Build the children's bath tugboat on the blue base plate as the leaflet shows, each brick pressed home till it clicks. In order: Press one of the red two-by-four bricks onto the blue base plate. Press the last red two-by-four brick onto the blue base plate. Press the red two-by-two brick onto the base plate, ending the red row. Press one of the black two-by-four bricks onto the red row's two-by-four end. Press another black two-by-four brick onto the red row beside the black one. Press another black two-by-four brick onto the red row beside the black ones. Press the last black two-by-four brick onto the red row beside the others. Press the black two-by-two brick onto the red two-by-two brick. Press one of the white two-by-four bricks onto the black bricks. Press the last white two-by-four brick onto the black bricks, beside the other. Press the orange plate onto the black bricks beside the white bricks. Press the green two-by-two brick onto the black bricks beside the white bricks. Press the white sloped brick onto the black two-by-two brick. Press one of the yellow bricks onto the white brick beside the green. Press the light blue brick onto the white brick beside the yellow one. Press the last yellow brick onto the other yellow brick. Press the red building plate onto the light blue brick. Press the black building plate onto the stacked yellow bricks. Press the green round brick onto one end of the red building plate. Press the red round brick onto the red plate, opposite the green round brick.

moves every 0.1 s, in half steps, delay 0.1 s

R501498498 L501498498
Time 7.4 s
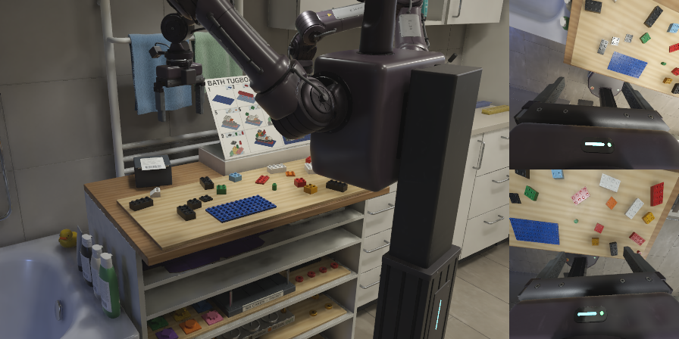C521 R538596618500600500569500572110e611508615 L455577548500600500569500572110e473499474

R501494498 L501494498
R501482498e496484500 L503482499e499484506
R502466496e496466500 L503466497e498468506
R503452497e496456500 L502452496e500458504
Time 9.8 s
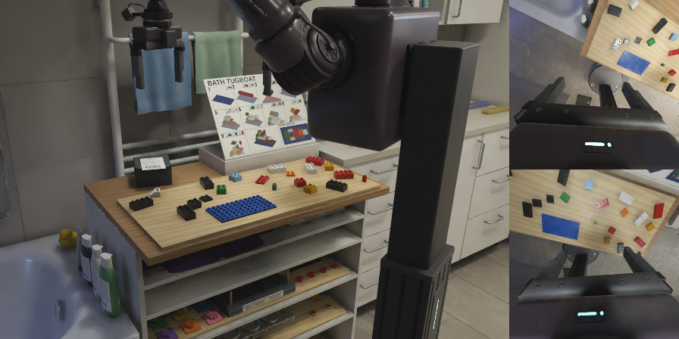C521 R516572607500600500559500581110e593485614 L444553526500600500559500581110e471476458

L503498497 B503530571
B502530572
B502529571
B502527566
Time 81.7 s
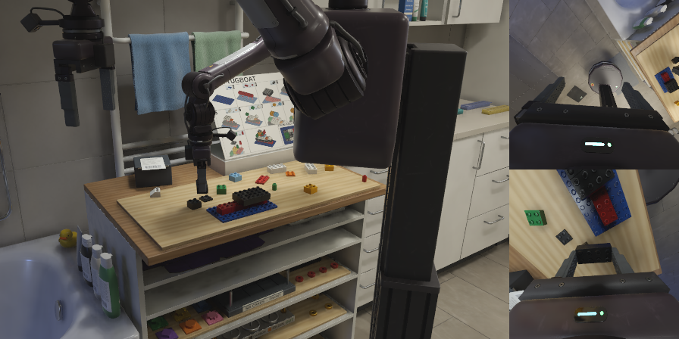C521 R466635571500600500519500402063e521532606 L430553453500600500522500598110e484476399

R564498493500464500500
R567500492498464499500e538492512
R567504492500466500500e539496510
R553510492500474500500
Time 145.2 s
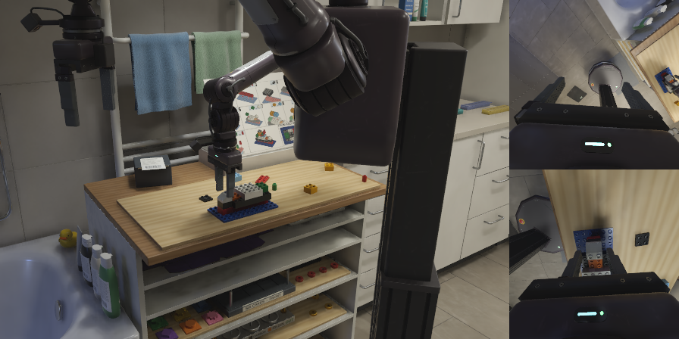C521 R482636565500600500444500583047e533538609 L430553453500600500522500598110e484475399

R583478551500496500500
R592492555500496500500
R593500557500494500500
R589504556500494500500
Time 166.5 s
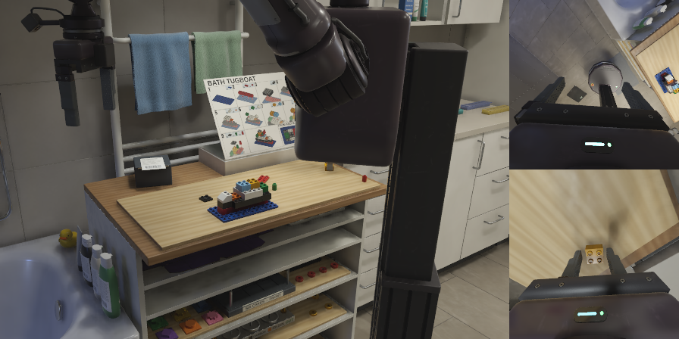C521 R571651661500600500505500600047e584532604 L430553453500600500522500598110e484475399

hold
R502496496500500500460
R501498498500500500460
R501498498500500500460
hold
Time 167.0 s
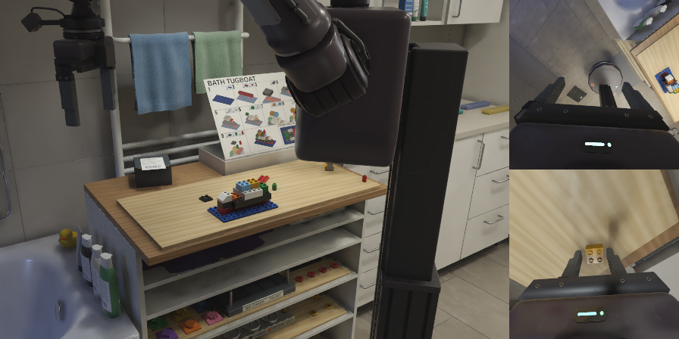C521 R571651661501600500505500600047e584532605 L430553453500600500522500598110e484475399

R503498497500500500465
hold
R501494498
R499480497
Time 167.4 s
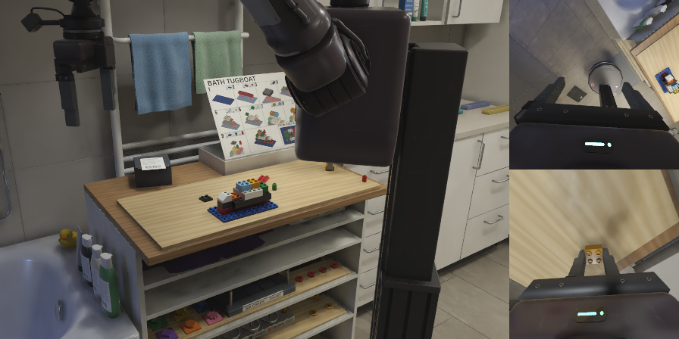C521 R572651661501600500505500600031e584532605 L430553453500600500522500598110e484475399

R499464493
R486446477500496500500
R470434459499490502500
R457436442500486500500e543482471
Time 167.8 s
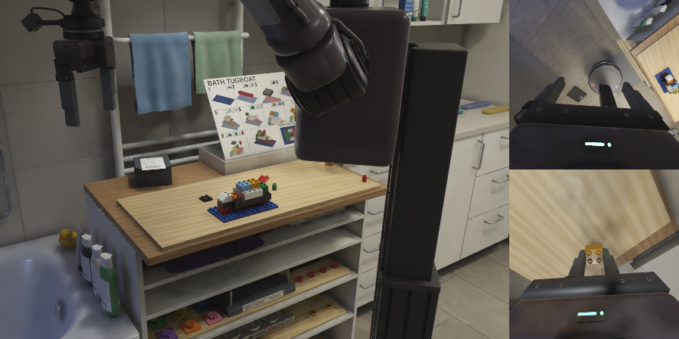C521 R570644659500600500504500600031e589529602 L430553453500600500522500598110e484475399

R445446431500484500500
R437456425500484500500
R435464422498484499500
R436470420497482501500
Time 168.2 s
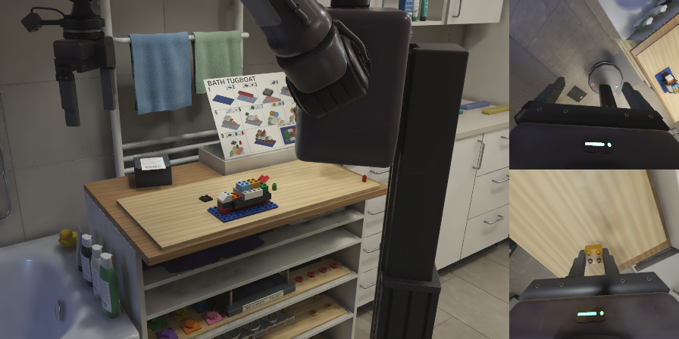C521 R558632646500600501493499600031e598524595 L430553453500600500522500598110e484476399

R436472420499482502500
R436474420500482500500e499504502
R435476418500482500500e490510509
R433480419499482502500e486508513
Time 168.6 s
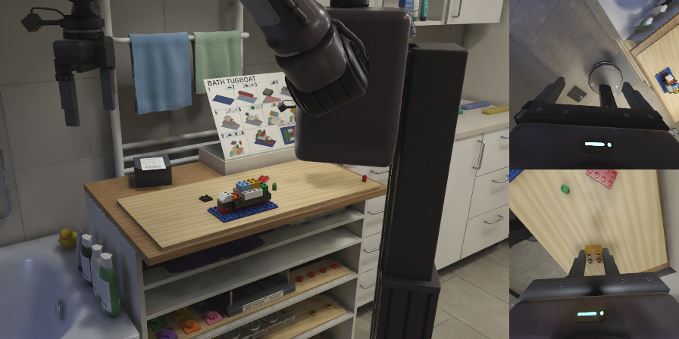C521 R544626629500600501479500598031e600523594 L430553453500600500522500598110e484475399

R435482418498482499500e476506520
R433484419498482499500e464508528
R435486418500482500500e461514529
R433486419499482502500
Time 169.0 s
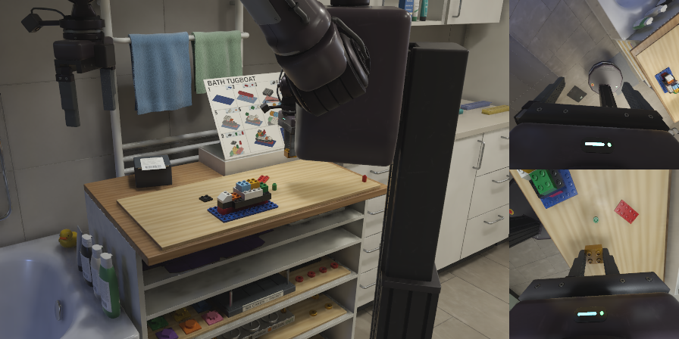C521 R529622611501600500466500594031e595525598 L430553453500600500522500598110e484475399

R435490418500482500500
R435492418500482500500
R433494419500484500500
R435500422498486499500
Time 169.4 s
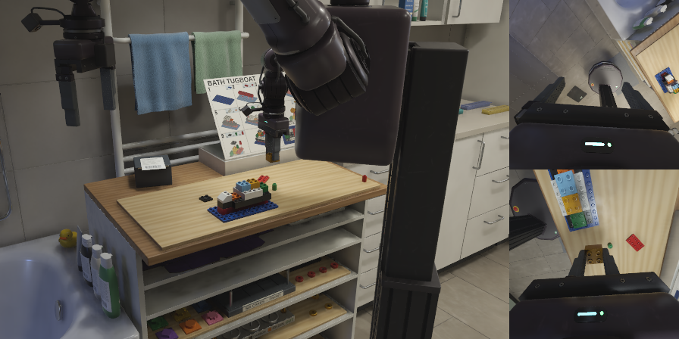C521 R514620594500600501454499589031e582527605 L430553453500600500522500598110e484475399

R443504430498488499500
R461512448499490502500
R478516469
R495510487500498500500
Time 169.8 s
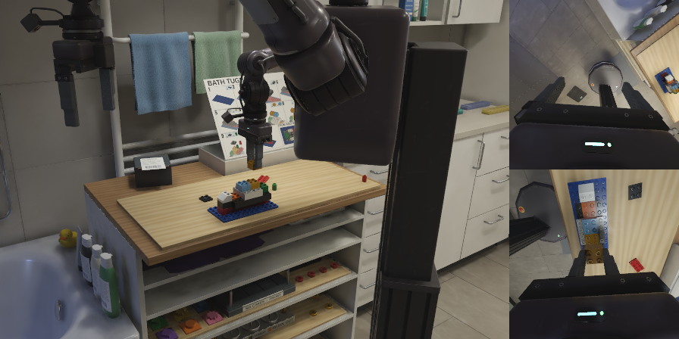C521 R501622580500600500445500584031e564531611 L430553453500600500522500598110e484475399

R500502496
hold
hold
R503512499
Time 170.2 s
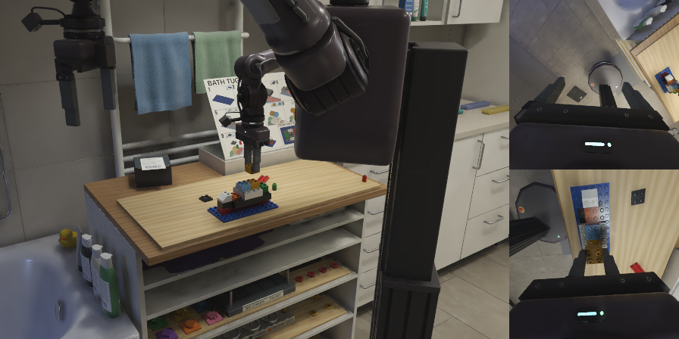C521 R500623578500600500445500583031e561531611 L430553453500600500522500598110e484475399

R504524502
R504526500
R503520499
R503512499
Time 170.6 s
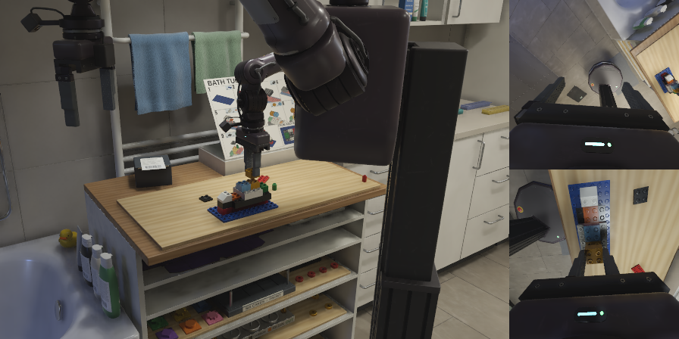C521 R500628578501600500445500583031e560532611 L430553453500600500522500598110e484475399

R501506498
R502504496
R502500494
R502500496
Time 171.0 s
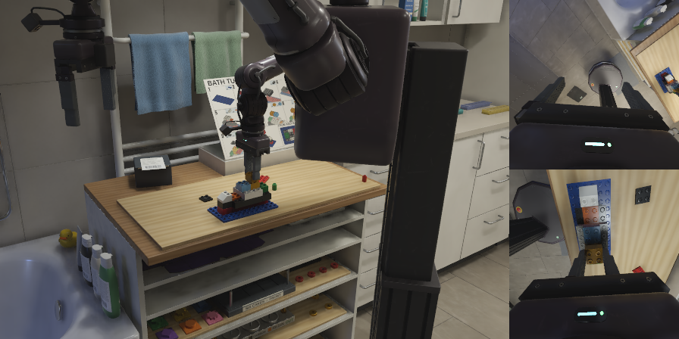C521 R500630578500600500445500583031e560532612 L430553453500600500522500598110e484475399

R497500501
R499500497
R501500494
R500498496
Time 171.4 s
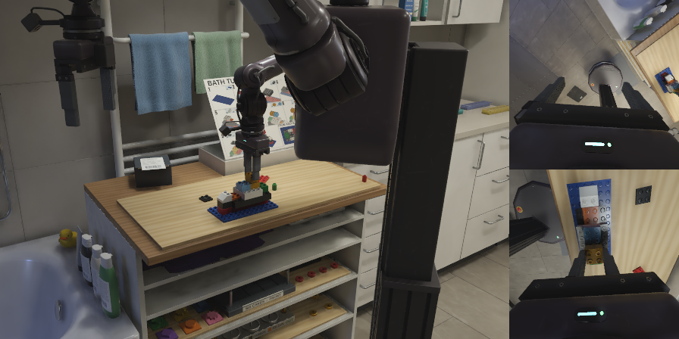C521 R500630578501600500445500583031e559533612 L430553453500600500522500598110e484475399

R499500497
R498504499
R501510498
R503516499
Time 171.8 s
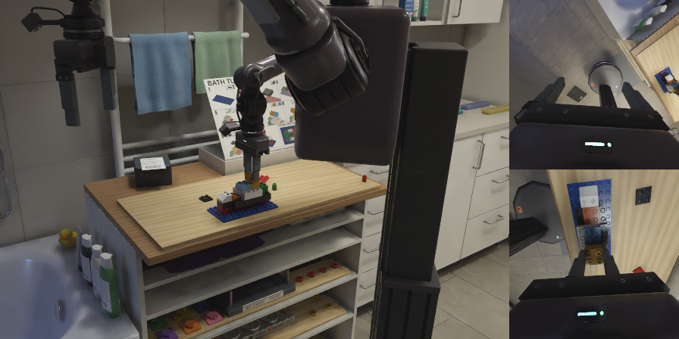C521 R500630578501600500445500583031e559533612 L430553453500600500522500598110e484475399

R504518500
R504508500
R504502500
R504500500
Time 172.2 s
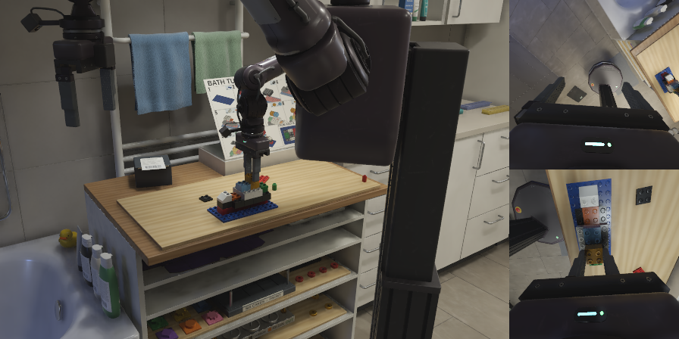C521 R500631578500600500445500583031e559533612 L430553453500600500522500598110e483475399

hold
hold
hold
R503500499500500500540
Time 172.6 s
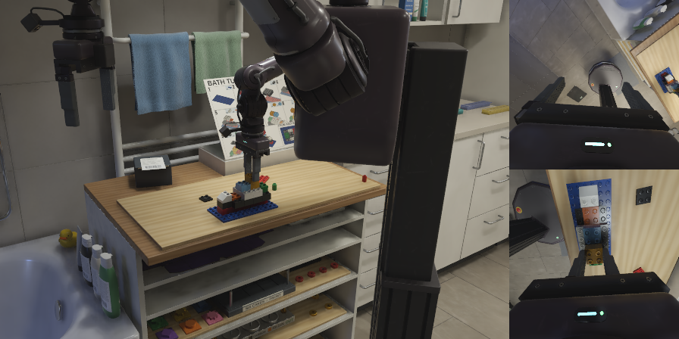C521 R500631578500600500445500583031e559533612 L430553453500600500522500598110e484475399

R503500499500500500540
R503500499500500500540
R503500499500500500540
R503500499500500500540
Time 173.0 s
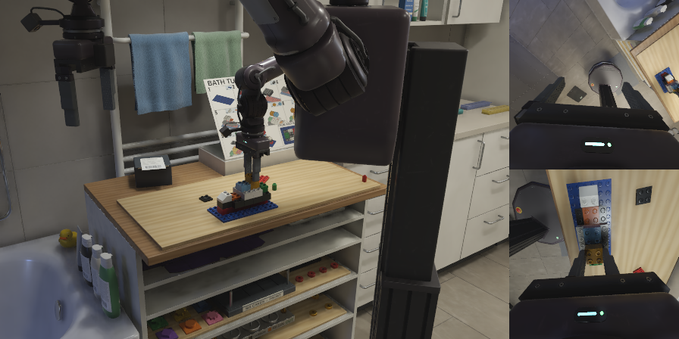C521 R500631578500600500445500583037e560533612 L430553453500600500522500598110e484475399

R501498498500500500534
hold
R501498498
hold
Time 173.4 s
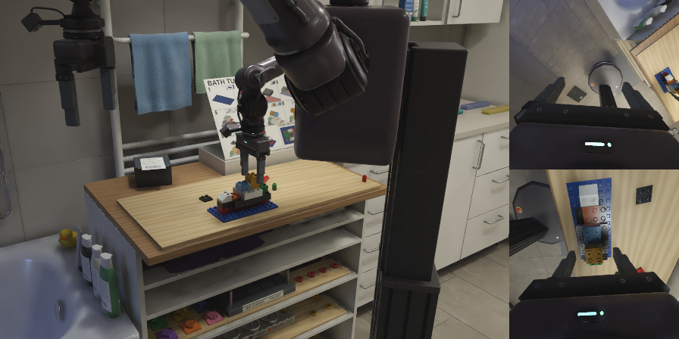C521 R501631578500600500445500583071e560533612 L430553453500600500522500598110e484475399

hold
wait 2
R501496498
R501482498
R502466501
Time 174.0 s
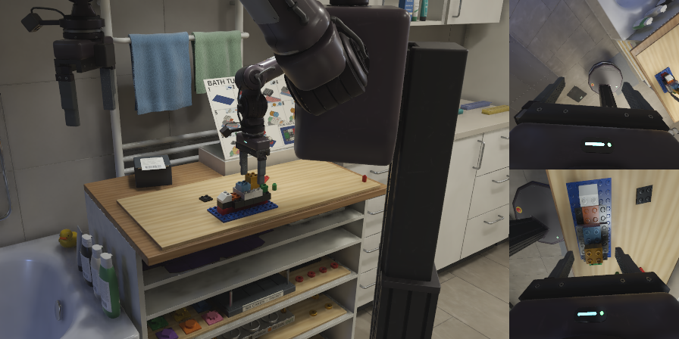C521 R500631578500600500445500583079e560533612 L430553453500600500522500598110e484475399

R507456520500510500500
R511456546500522500500
R514472565500530500500
R515492576500532500500
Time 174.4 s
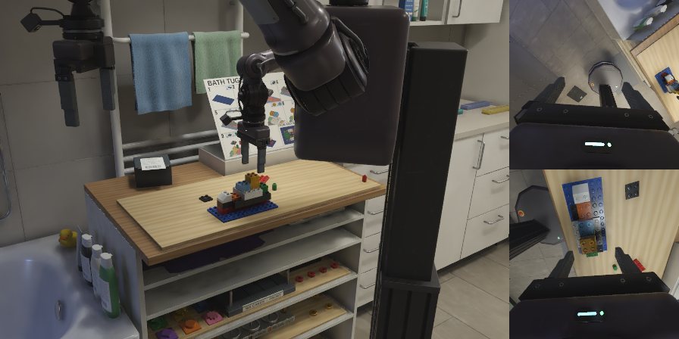C521 R501622584500600500451500587079e566530611 L430553453500600500522500598110e484475399

R514506578500534500500e527500494
R513510575502534501500e519502497
R513514571502534501500e512502498
R514518569500536500500e505500498
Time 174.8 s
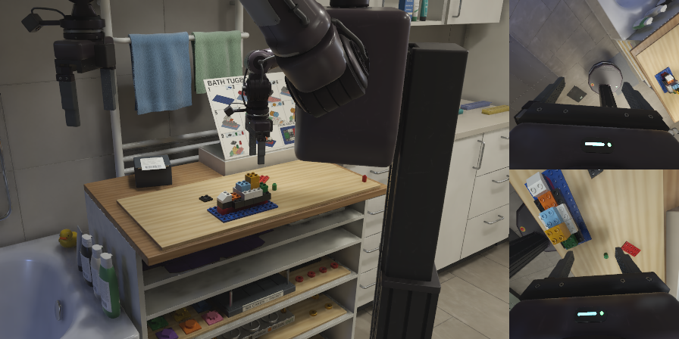C521 R504623601500600500475500597079e573529609 L430553453500600500522500598110e484475399

R513522566500536500500e500500500
R513526566502534501500e494502504
R513530566502534501500e489504504
R512536564500534500500
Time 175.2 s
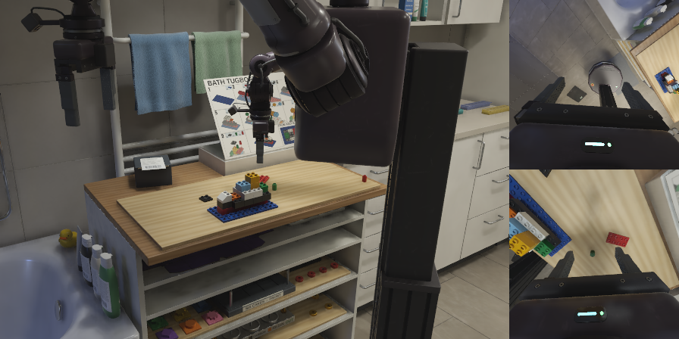C521 R507628616500600500502500600079e574529609 L430553453500600500522500598110e484475399

R512544558500532500500
R510548548502530501500
R507544529502524501500
R505534513502516501500
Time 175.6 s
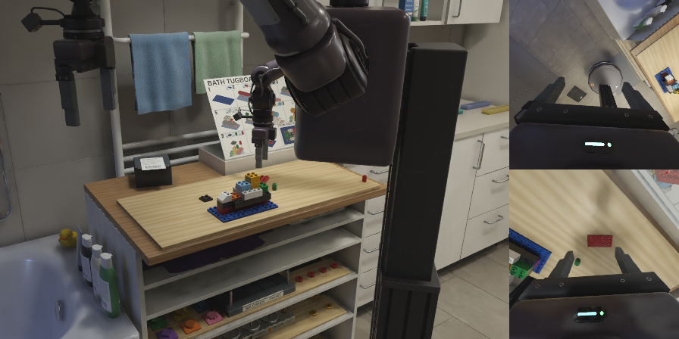C521 R509638629500600499526500596079e570530610 L430553453500600500522500598110e484475399

R503516503
R501502498
hold
hold
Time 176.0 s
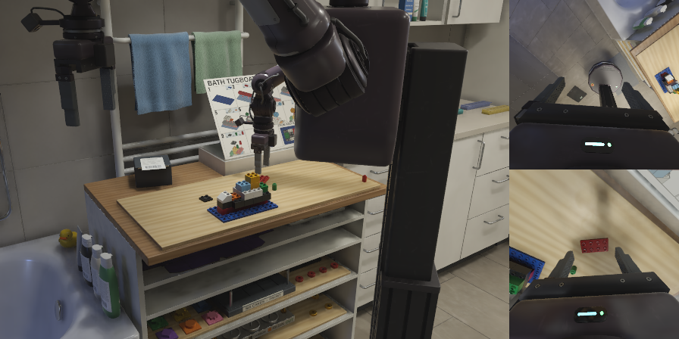C521 R509643631500600500533500594079e568531610 L430553453500600500522500598110e484475399

R503508499
R503520499
R501532498
R501538498
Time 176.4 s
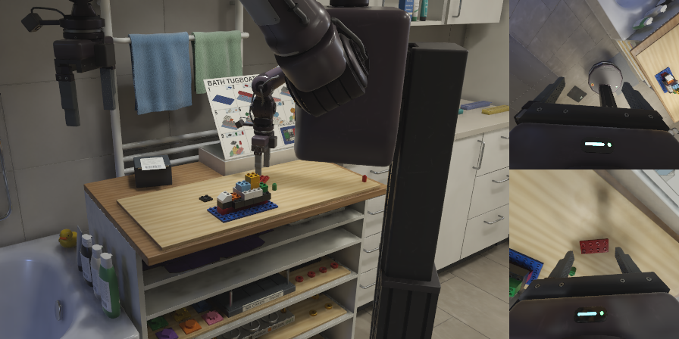C521 R509645631500600500533500594079e567532610 L430553453500600500522500598110e484475399

R501532498
R503522497
R502510496
R503502497
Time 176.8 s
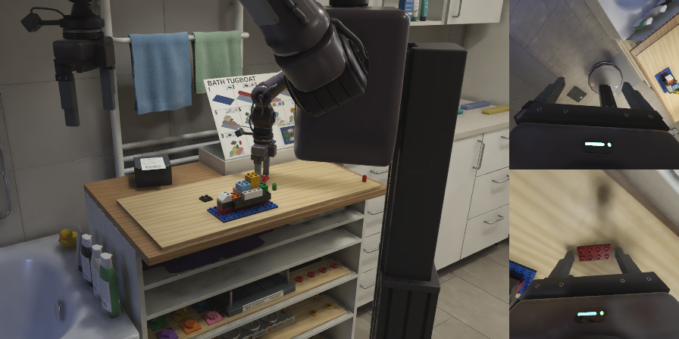C521 R509652631500600500533500594079e563533611 L430553453500600500522500598110e484475399

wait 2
R501498498500500500460
R501498498500500500460
R501498498500500500460
hold
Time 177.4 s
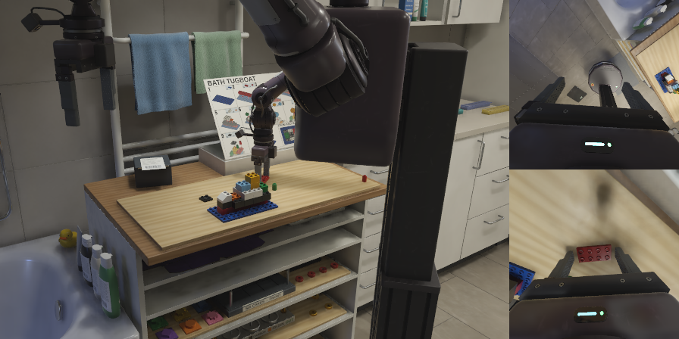C521 R510653631500600500533500594079e562534611 L430553453500600500522500598110e484475399

R502498496500500500460
R502498496500500500460
R501494498500500500490
R501480498500500500490
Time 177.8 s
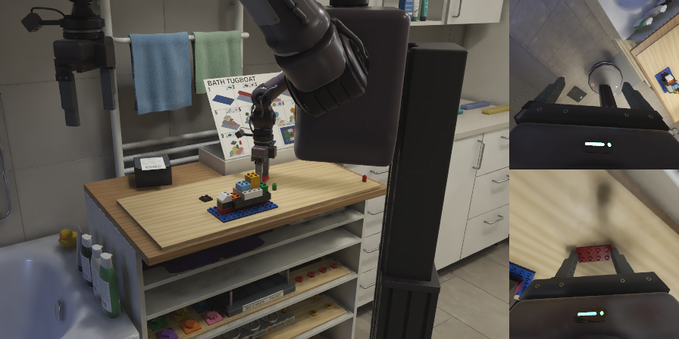C521 R510653631500600500533500594063e562534611 L430553453500600500522500598110e484475399

R501464494500498500490
R498444480500488500500
R491430461500478500500
R487428444500470500500
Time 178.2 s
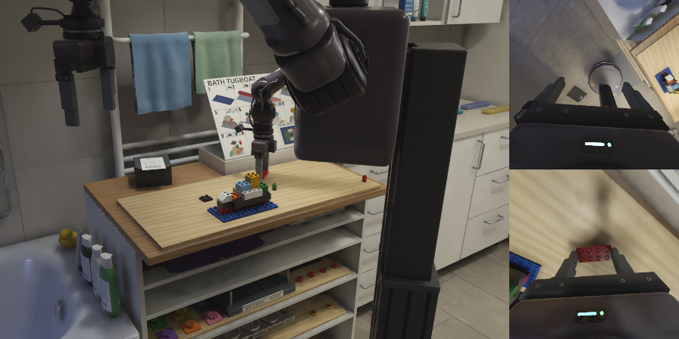C521 R509646630500600500529500596063e566532611 L430553453500600500522500598110e484475399

R484436432500466500500
R482446425501466498500
R480452424501466498500
R479458423500464500500
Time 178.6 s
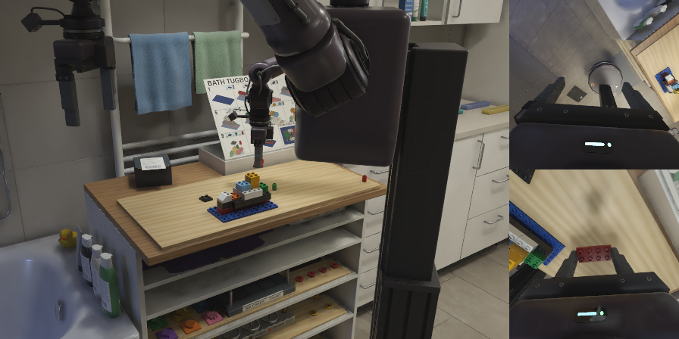C521 R505632616500600500506500600063e571529609 L430553453500600500522500598110e484475399

R479462421498464499500
R480466420498466499500
R479470417500466500500
R478474414500466500500
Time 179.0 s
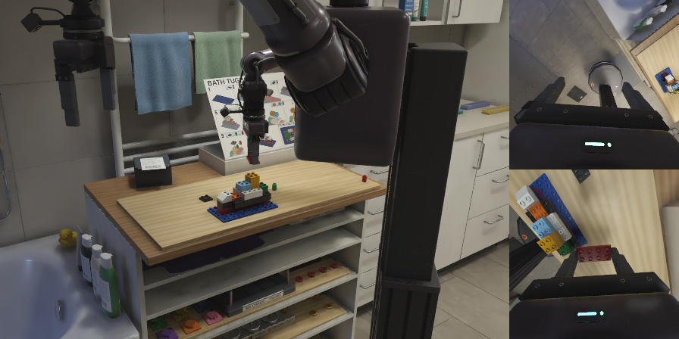C521 R500623599500600500479500598063e569530610 L430553453500600500522500598110e484475399

R477480412500466500500
R477494412500466500500
R480510420500470500500e430508505 Le496500505
R489522445498480499500
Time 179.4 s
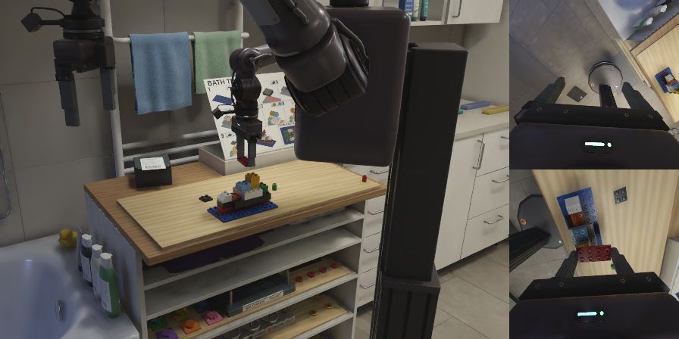C521 R496620583500600501457499590063e558532612 L430553453500600500522500598110e484475399

R493526475499488502500
R502520490
R503506497500498500500
hold
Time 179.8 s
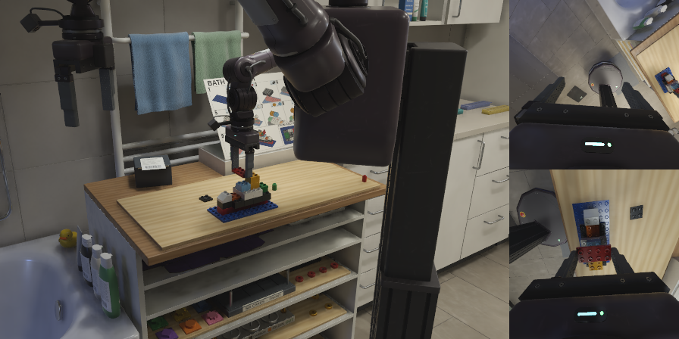C521 R493625573500600500445500583063e551533612 L430553453500600500522500598110e484475399

hold
R501512498
R503524499
R504524500
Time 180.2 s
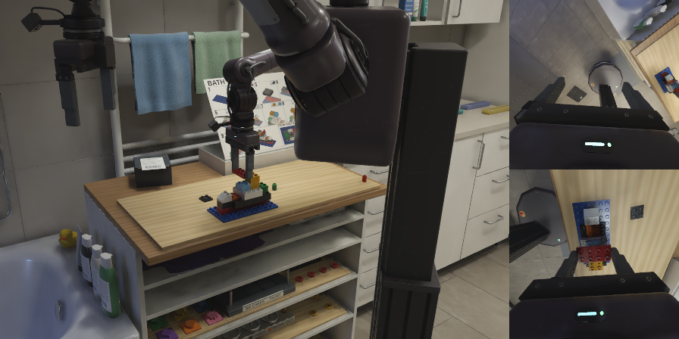C521 R493626573500600500444500583063e551534612 L430553453500600500522500598110e484475399

R506518502
R506512502
R506508501
R503504497
